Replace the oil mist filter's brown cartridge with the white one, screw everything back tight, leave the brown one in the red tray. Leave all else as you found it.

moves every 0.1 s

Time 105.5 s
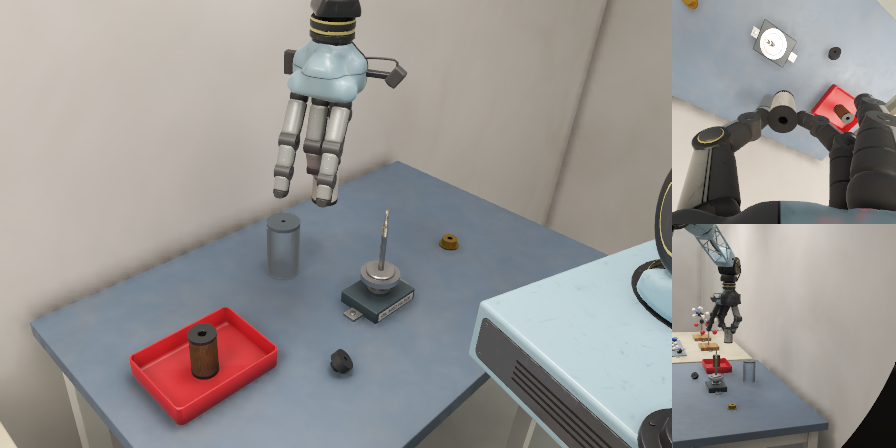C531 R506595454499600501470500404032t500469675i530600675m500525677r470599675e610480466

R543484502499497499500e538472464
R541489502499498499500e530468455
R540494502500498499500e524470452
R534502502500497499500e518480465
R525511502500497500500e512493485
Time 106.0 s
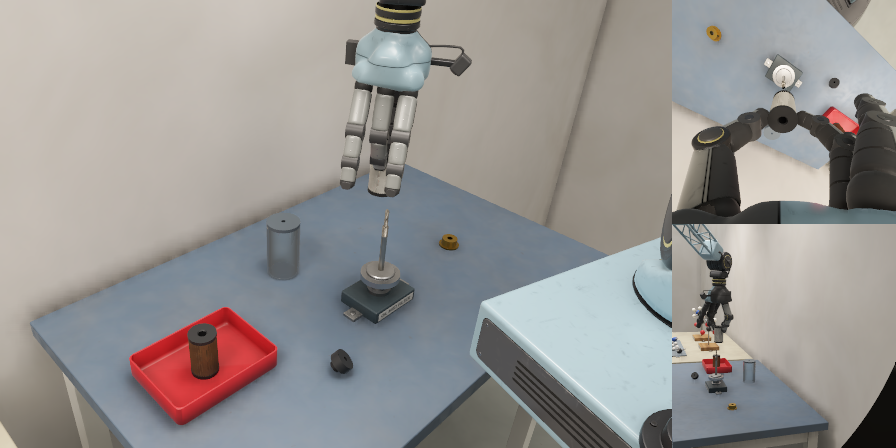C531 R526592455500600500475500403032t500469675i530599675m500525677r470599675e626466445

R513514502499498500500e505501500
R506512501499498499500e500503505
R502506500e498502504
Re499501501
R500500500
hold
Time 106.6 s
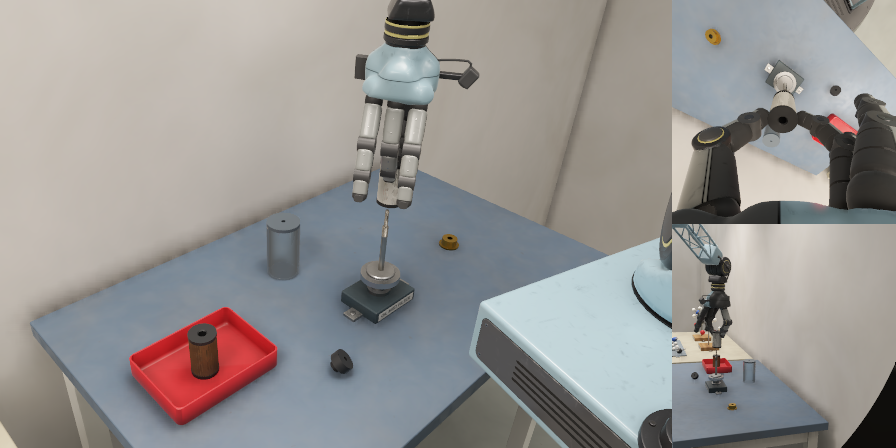C531 R529597455500600500478500403032t500469675i530599675m500525677r470599675e627467446

hold
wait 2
R498500498
R497500496
R497500496
hold
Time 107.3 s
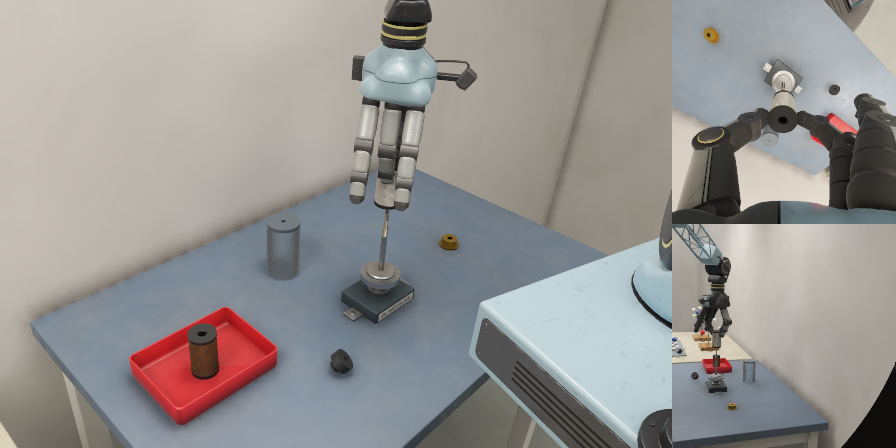C531 R528597454500600500478500403032t500469675i530599675m500525677r470599675e626467446

hold
hold
R500502499
R500505499
R500509499
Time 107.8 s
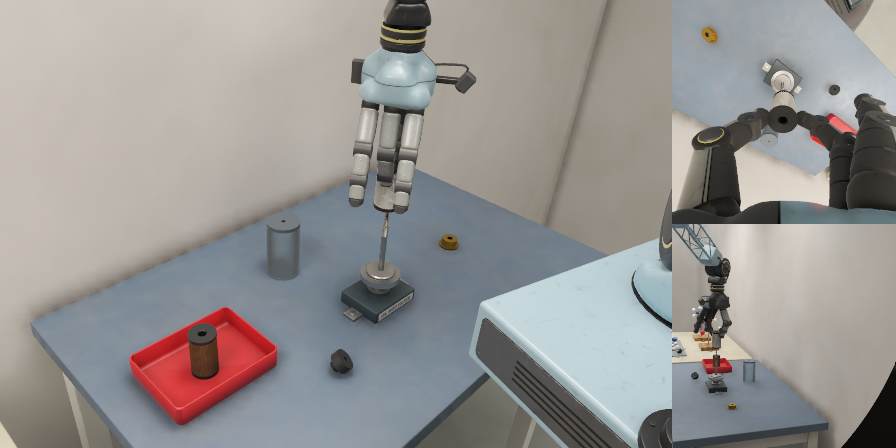C531 R528598454500600500478500403032t500469675i530599675m500525677r470599675e625467446

R500511500
R500512500
R500514500
R500515499
R500516500
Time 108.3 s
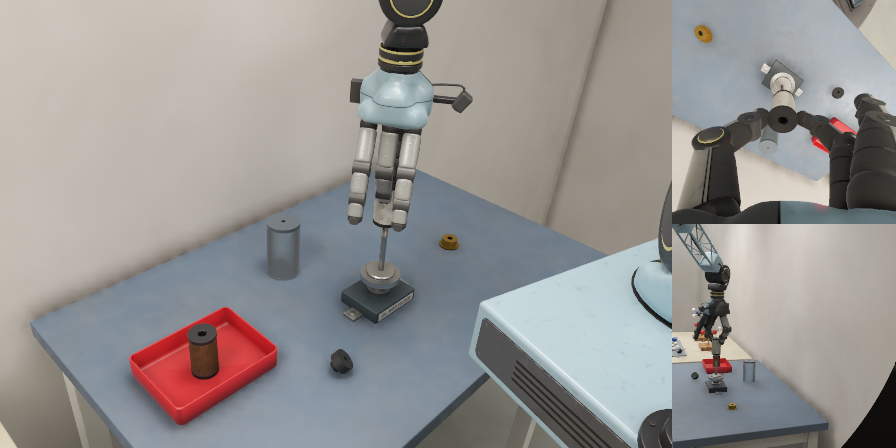C531 R528605454500600500478500403032t500469675i530599675m500525677r470599675e622468449

R499517499
R500518500
R500519499
R501521499
R501524499
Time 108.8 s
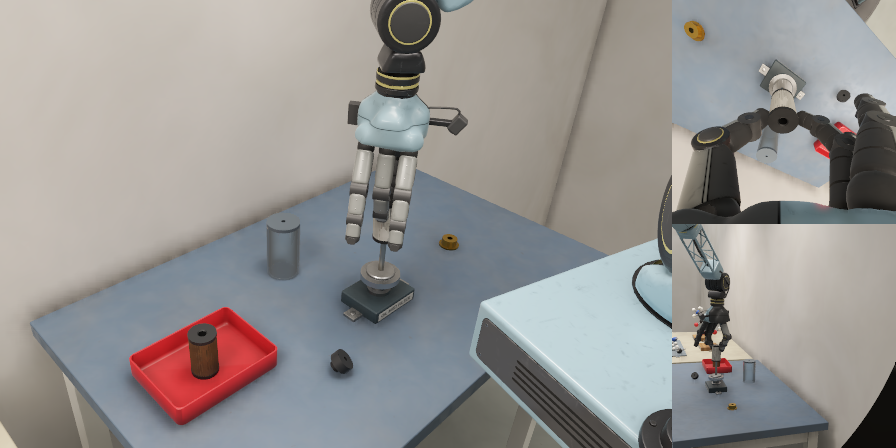C531 R527614454500600500478500403032t500470675i530599675m500525677r470599675e617470453

R501525499
R501526499e488510515
R500526499e487511516
R500525499e487511515
R499523498e488510513
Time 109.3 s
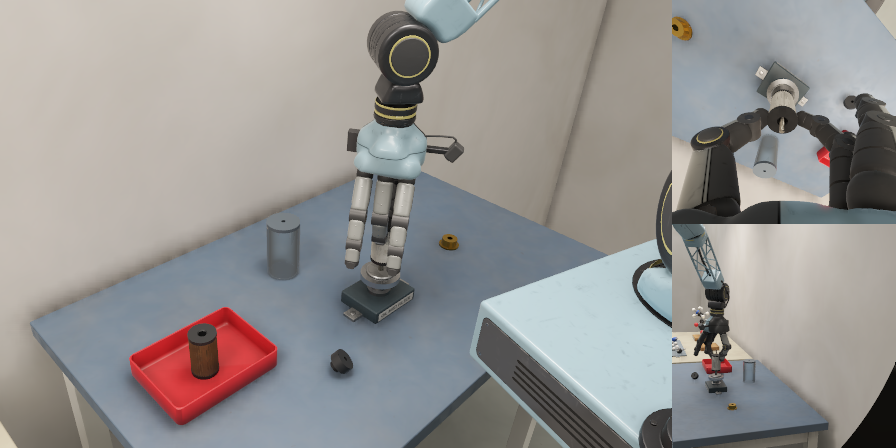C531 R528625454500600500478500403032t500469675i530599675m500525677r470599675e611475459

R499520498e489509510
R499516499t500520494m500473489e491507508
R499512499e493505507
R499510499e495504506
Re496504505
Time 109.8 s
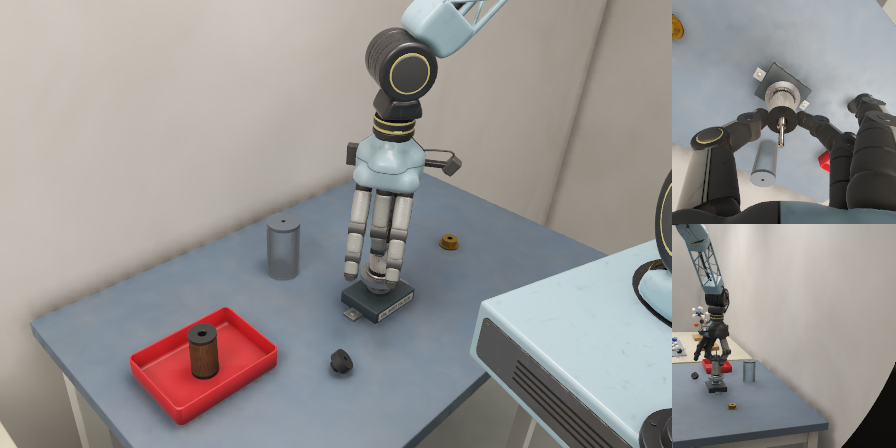C531 R528629454500600500478500403032t500469675i530599675m500524676r470599675e608477462

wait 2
R499505499t500510498m500485496
R499504499500499500500t500499500m500499500
R499503499500498500500m500500501
R499501500m500501500
R500498500499498500500t500501500
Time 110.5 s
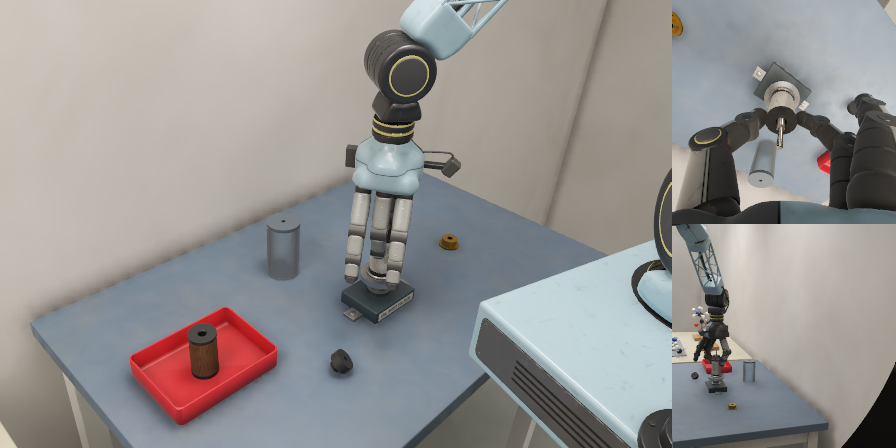C531 R528630454500600500479500402036t500466675i530599675m500526677r470599675e608477462

R500495500t500500499m500501500
R500491500500499500500t500496500i500502499m500505500r500502499
R500485500t500492500i500513492m500510500r500513492
R500476499500499501500t500492501i500519488m500510501r500519488
R500467500t500496501i500518487r500518487e521488484
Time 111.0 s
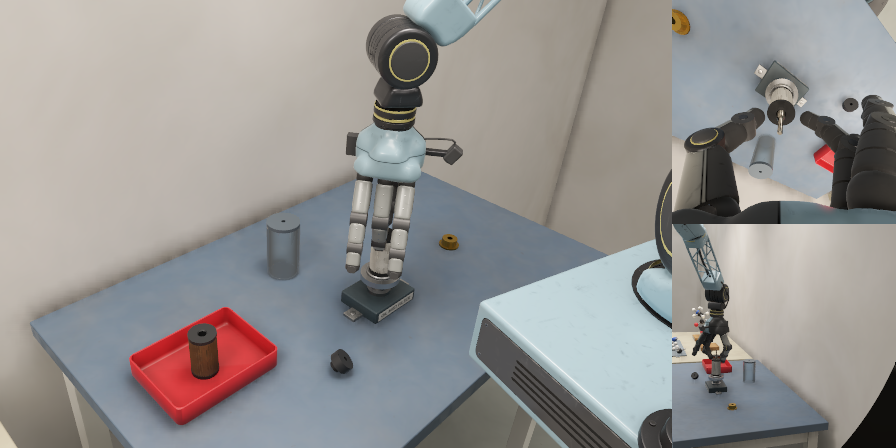C531 R527623454500600500482500402051t500460675i530611668m500534677r470610668e612474459

R501456501500499500500t500499501i500511491r500511491e526486479
R503451503t500501500i500507494r500507494e528484473
R514459516t500501500i500505496m500501500r500505496e525480464
R526473530e520479461
R534487540499499500500i500501499r500501499e522489475
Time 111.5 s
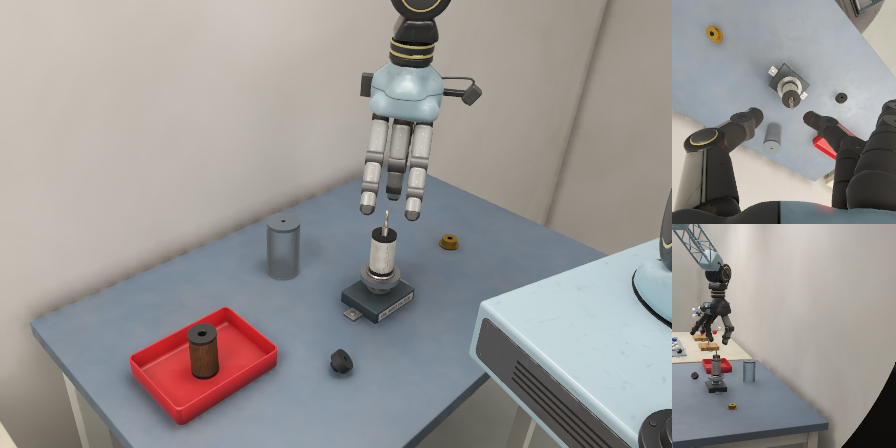C531 R533603460500600500483500402055t500459676i530624657m500537678r470624657e625465443

R537496543e526501494
R538505543500499499500i500501499e527509507
R537511541r500501499
R534518539
R533524538501499500500
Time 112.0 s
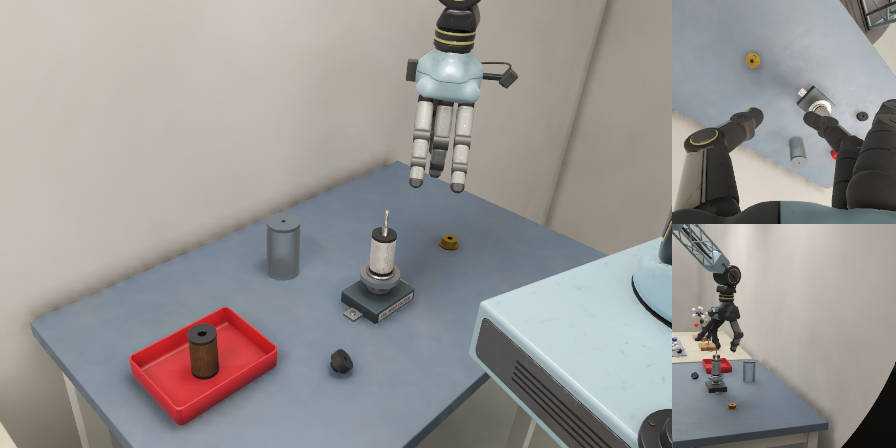C531 R552605482500600499484499401055t500459676i530623658m500538678r470624657e639469445

R530532535
R527537531
R522543526501499499500
R518548520e503526532
R513552514
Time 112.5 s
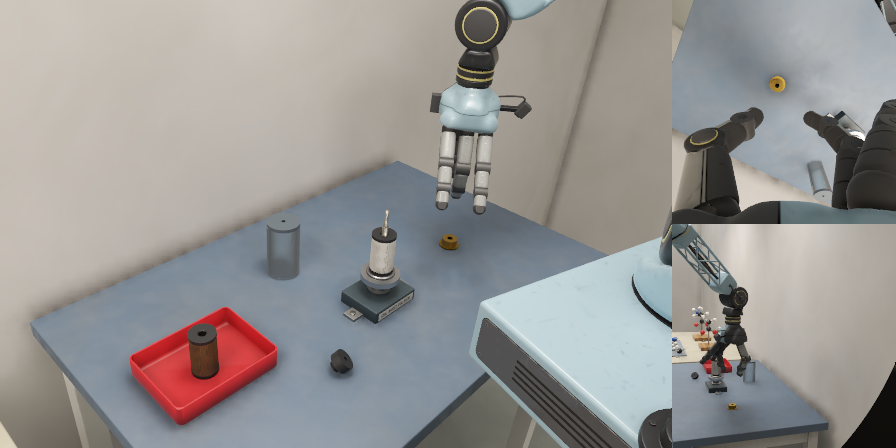C531 R566628498500600499486499401055t500459676i530624658m500538678r470624657e645484464

R509551510501499500500
R504542505
R501531501
R500519500
R500511500
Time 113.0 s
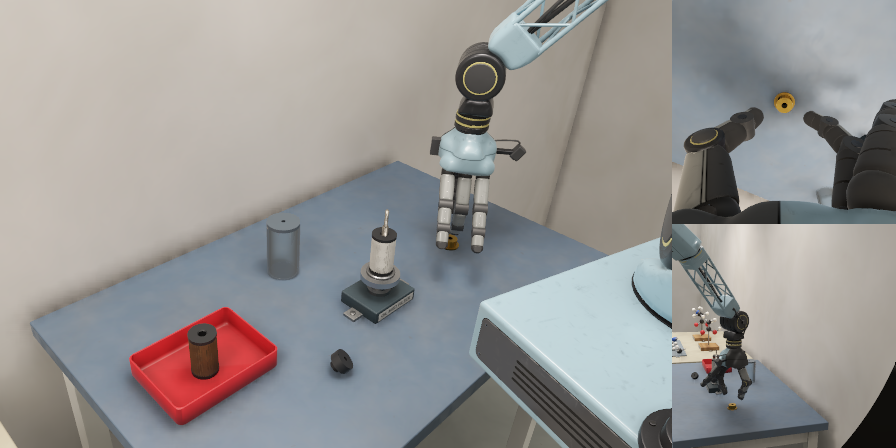C531 R568645500500600499487499401055t500459676i530624658m500538678r470624657e642491472

R500505500
hold
hold
hold
R499506499t500502500i500501499m500499500
